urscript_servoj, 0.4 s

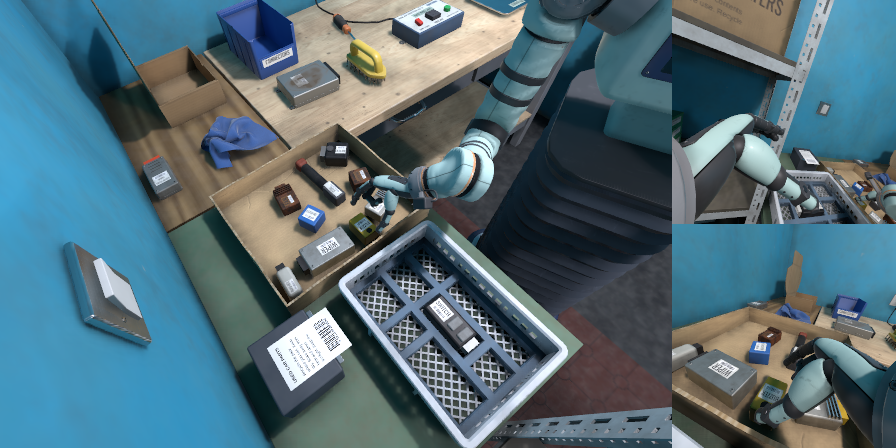R joints 8 7 3 116 -1 -125 148, 411 -410 971, 53 -27 -81, -36 -93 8, 45, tips 12 0 105, 13 79 105, 5 37 62. L joints 44 53 -29 108 109 -40 51, 488 73 1205, -17 -92 -37, -95 25 -18, 81, tips 13 10 103, 18 -89 104, 3 -89 105. Torso joints 345. Base. Camera 740 -234 1525, -42 -33 -84, -52 85 -7
servoj([0.1480, 0.1270, 0.0587, 2.0268, -0.0144, -2.1808, 2.5846]) # right
rq_move(111) # right
set_thumb([0.012, 0.000, 0.105]) # right
set_index([0.013, 0.079, 0.105]) # right
set_middle([0.005, 0.037, 0.062]) # right
servoj([0.7651, 0.9270, -0.5135, 1.8789, 1.8997, -0.6932, 0.8975]) # left
rq_move(0) # left
set_thumb([0.013, 0.010, 0.103]) # left
set_index([0.018, -0.089, 0.104]) # left
set_middle([0.003, -0.089, 0.105]) # left
set_torso([0.345])
set_base([0.000, 0.000, 0.0000])

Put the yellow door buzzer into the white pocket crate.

servoj([0.1492, 0.1239, 0.0558, 2.0255, -0.0171, -2.1815, 2.5846]) # right
set_index([0.013, 0.078, 0.105]) # right
set_base([0.000, 0.000, -0.0001])
